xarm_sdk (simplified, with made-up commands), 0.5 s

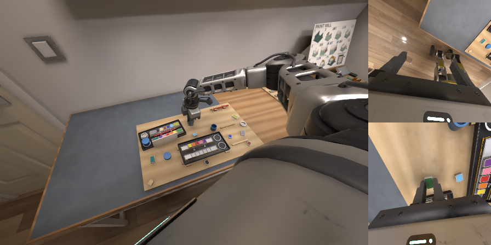R 435 -310 33, 0 0 -100, -97 23 0, 18. L 300 300 321, 0 0 -100, 0 -100 0, 110. Base. Head -34 50. Camera 104 -43 534, 53 -36 -77, -56 -83 0
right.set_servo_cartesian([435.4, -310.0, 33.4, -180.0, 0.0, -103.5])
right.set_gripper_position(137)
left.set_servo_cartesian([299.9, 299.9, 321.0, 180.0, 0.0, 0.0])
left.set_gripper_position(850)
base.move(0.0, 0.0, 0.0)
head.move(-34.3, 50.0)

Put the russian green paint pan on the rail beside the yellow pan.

right.set_servo_cartesian([406.6, -280.2, 64.4, -179.8, 0.1, -104.0])
right.set_gripper_position(0)
left.set_servo_cartesian([299.9, 300.0, 321.0, 180.0, -0.1, 0.0])
base.move(-0.1, 0.0, 0.0)
